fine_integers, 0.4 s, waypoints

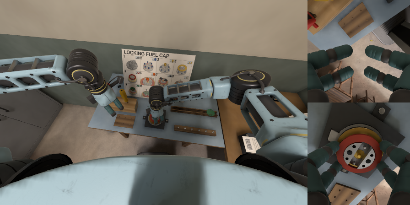R 363 -11 46, 0 0 -100, -93 -37 0, 57, tips 19 -35 131, 19 38 131, -19 37 131, -19 -36 131. L 334 180 225, 0 0 -100, -71 -71 0, 15, tips 19 16 109, 19 -16 109, -19 -15 109, -19 16 109. Base. Head 0 60. Camera 120 1 635, 50 0 -87, 0 -100 0
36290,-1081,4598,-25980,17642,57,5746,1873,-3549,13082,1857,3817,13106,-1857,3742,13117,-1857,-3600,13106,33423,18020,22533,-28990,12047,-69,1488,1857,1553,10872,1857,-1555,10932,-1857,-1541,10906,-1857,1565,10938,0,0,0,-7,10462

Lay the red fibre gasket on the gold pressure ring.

36264,-1071,4188,-25981,17637,55,4303,1853,-2569,12978,1857,2319,12933,-1857,2175,12923,-1857,-2176,12906,33428,18028,22530,-28981,12044,-63,1494,1857,1569,10887,1857,-1548,10900,-1857,-1490,10866,-1857,1569,10929,13,13,0,-8,10459
